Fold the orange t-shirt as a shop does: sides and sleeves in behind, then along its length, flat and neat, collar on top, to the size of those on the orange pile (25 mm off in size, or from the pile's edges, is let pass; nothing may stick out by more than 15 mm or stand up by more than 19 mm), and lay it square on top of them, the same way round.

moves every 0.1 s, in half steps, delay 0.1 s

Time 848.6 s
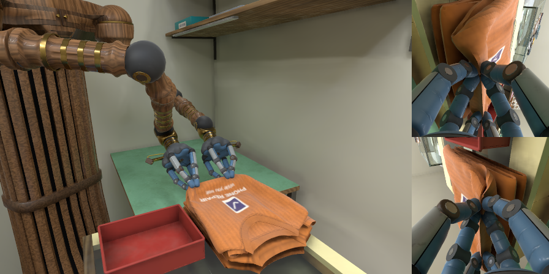C516 R485600456544550425547558566005t500489681i514502682m501514682r490499684e458497430 L516600472530550419581442494005t500512680i512495680m501487680r489503680e449546621

R492488506503500500500 L492486506503500500500e506486508
R492486506504500502500 L494486508504500502500e508484506
R492486506504500502500 L494486508504500502500e506484508
R494486508 L492484506e506484508
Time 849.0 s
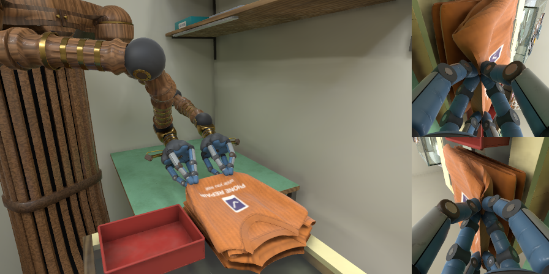C516 R484597458543552427546557568005t500489681i514502682m501514682r490499684e458495429 L516598474530552420582443493005t500512680i512495680m501487680r489503680e449544623

R494484508503500500500 L494484508503500500500e506484508
R494484508504500502500 L495484509504500502500e508484506
R492486506 L494486508504500502500e507484505
R492488506501500502500 L494488505e507486505
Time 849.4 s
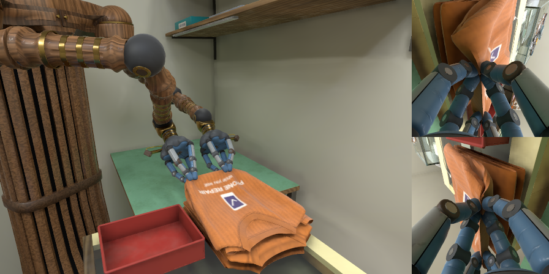C516 R483595460543555428545556569005t500489681i514502682m501514682r490499684e458493428 L515595476529555421582444491005t500512680i512495680m501487680r489503680e449541624

R495490507503500500500 L494490505503500500500e507486505
Le507490502
L497496500
hold
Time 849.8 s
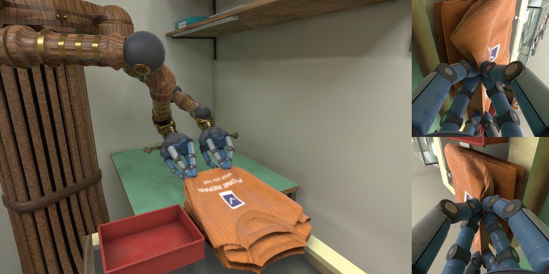C516 R483593461543556429545555570005t500489681i514502682m501514682r490499684e458492428 L514593477529556422582444490005t500512680i512495680m501487680r489503680e449540625

hold
R493504504 L494504505
R490510510 L492510509
R490514513 L490514513499500498500
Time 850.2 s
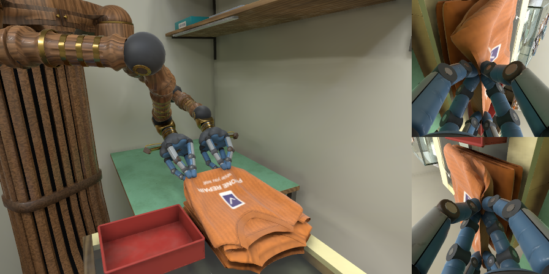C516 R482594462543556429545555570005t500489681i514502682m501514682r490499684e458493429 L514595478529556422582444490005t500512680i512495680m501487680r489503680e449539625

R490516513497500500500 L491516515
R490520513 L491518515
R489522515 L489522515498500501500
R489522515 L489522515497500500500
